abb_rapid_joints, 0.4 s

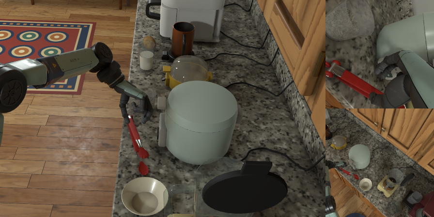R joints 30 36 1 72 -48 73 57, 471 -408 63, -46 -7 -88, 17 -98 -1, 37, tips 15 20 124, 24 73 126, 6 72 126, -10 41 65, -21 39 59. Camera -448 -451 877, 77 -4 -64, 0 -100 6
MoveAbsJ [29.6,36.5,1.2,71.6,-47.7,72.9,57.0], vmax, fine, tool0;
g_MoveTo 37.3;
Set_thumb [14.5,20.4,124.1];
Set_index [24.3,73.0,126.2];
Set_middle [5.7,72.4,125.6];
Set_ring [-9.8,40.9,64.7];
Set_little [-21.1,38.6,58.9];

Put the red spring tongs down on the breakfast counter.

MoveAbsJ [31.7,30.3,2.3,80.3,-47.2,63.3,57.5], vmax, fine, tool0;
g_MoveTo 36.0;
Set_thumb [14.5,20.8,123.9];
Set_index [23.3,72.3,125.2];
Set_middle [5.9,71.9,125.4];
Set_ring [-9.8,39.9,65.9];
Set_little [-20.9,38.5,58.7];
